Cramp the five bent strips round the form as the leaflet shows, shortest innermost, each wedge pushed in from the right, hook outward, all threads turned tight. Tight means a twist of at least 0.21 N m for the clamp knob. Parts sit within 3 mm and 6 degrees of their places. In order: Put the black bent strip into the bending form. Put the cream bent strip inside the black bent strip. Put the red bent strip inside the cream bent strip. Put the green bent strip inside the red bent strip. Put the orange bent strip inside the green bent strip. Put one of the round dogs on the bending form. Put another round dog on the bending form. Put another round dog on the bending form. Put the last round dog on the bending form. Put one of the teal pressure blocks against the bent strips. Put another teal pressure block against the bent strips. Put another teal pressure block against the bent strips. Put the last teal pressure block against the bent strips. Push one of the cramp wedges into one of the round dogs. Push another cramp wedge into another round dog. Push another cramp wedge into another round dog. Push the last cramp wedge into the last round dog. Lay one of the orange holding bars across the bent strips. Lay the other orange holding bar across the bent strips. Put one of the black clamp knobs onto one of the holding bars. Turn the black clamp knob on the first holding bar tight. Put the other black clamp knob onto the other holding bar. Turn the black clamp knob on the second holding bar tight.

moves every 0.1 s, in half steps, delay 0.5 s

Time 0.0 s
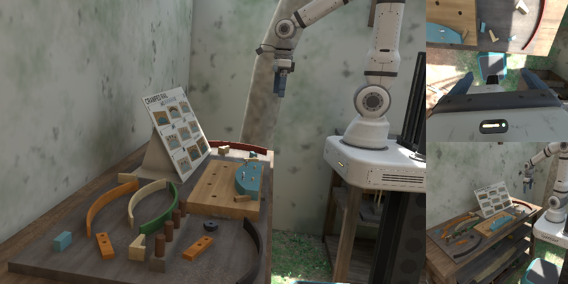C514 R561540593500600500501500600110e638434567

hold
B500500503
B500500510
B500500522
B500500537
B500500551
R500500497 B500500565
B501500578
B501500588
B500500597
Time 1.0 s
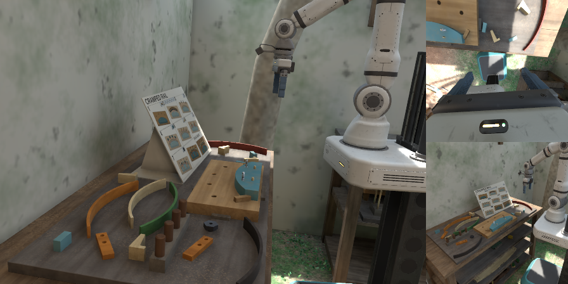C514 R560539591500600500499500600110e638434567

R499500498 B500501605
B501502612
B501502617
R500500497500498500500 B500500618
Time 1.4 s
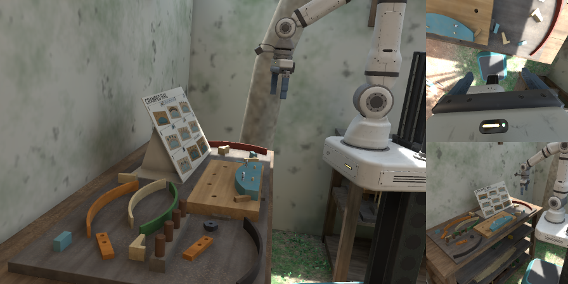C514 R558539578500600500486500599110e638434565

B500502617
B502505612
B500502604
R498500507 B498500598
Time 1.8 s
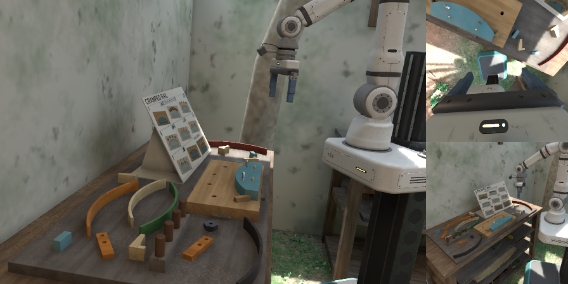C514 R557540557500600500465500594110e639434562

B501505587
B500504577
B497500563
B498503552
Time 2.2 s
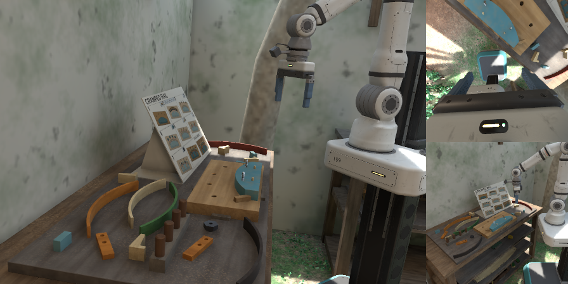C514 R562540533500600500442500582110e640434558

R502500499500502500500 B499505539
B499503527
B501503519
R498500504 B507504518
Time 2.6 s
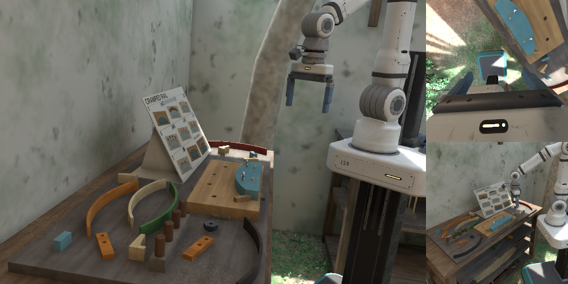C514 R570540516500600500427500569110e641434556

B515504523
B525504529
B534503534
B542503539
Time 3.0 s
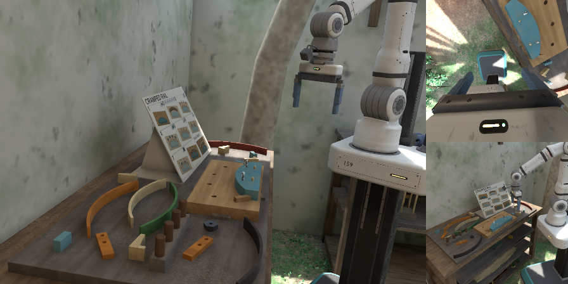C514 R574539512500600500423500564110e643434556

B546501545
B549502555
B550503561
R502500496 B549503563
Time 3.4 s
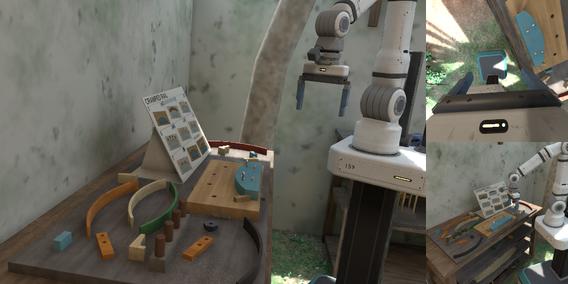C514 R575539499500600499418500557110e640434549

B547504560
B543505552
B535504542
B527505531
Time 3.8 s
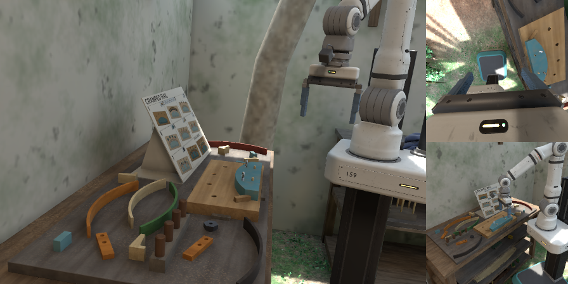C514 R572540472500600500411500546110e632434532

B518507514
R500500500 B508508499
hold
hold
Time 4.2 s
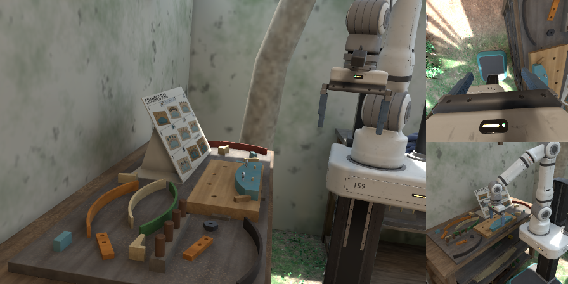C514 R577540444500600500405500531110e625434512

hold
hold
hold
hold
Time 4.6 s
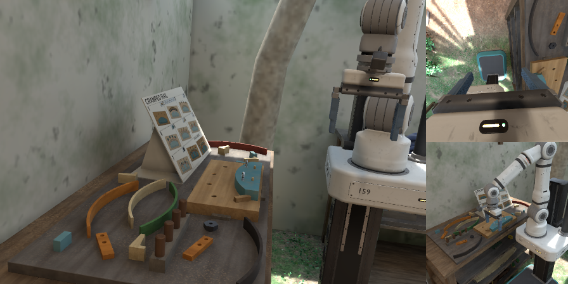C514 R578540435500600500403500526110e623434503

hold
hold
R500502500 B500500500
R500512500e500512500
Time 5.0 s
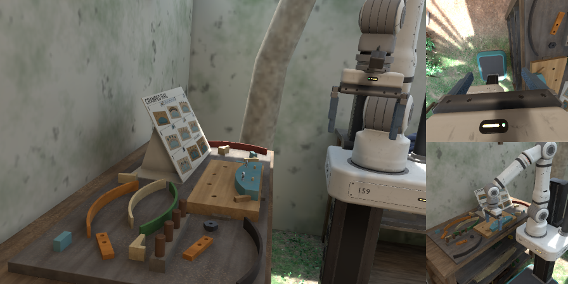C514 R578540435500600500403500526110e623434504

R500528500e500528500
R500542500e499540498
R500552500e496542495
R500550500e498542497
R500544500e500542500
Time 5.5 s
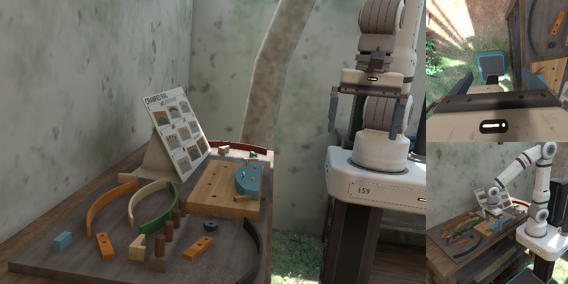C514 R578540435500600500403500526110e623434503

R500540500e501542502
R500540500e501542502
R500536500e502542503
R500522500e505536506
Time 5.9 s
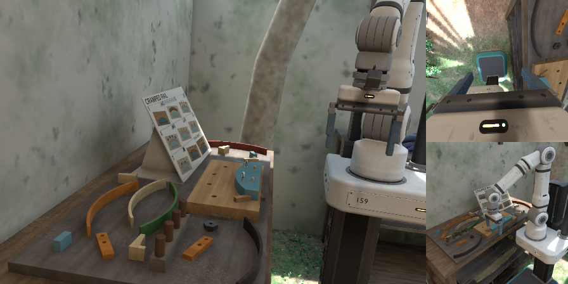C514 R578550435500600500403500526110e622441503

hold
hold
R500500500
hold
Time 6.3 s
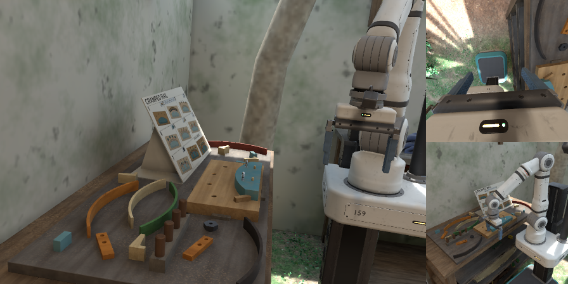C514 R578559435500600500403500526110e622450503

hold
R492490499500500500460
R479482496500500500460
R457494490500498500460
